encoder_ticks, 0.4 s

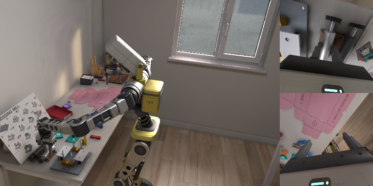R joints 71 86 -62 122 94 -99 81, 331 -369 231, -1 0 -100, -71 -70 1, 104. L joints 68 54 -83 73 81 -75 -71, 497 378 41, 0 0 -100, 100 -1 0, 31. Torso joints 446. Base. Camera -282 1430 1072, 19 -88 -44, -97 -24 6
2854,3030,1346,3433,3118,924,2967,104,2816,2659,1099,2873,2967,1193,1240,31,446,0,0,2048

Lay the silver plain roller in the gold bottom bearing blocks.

2853,3033,1346,3435,3118,926,2966,104,2865,2732,1129,3002,2979,1110,1288,20,446,0,0,2048
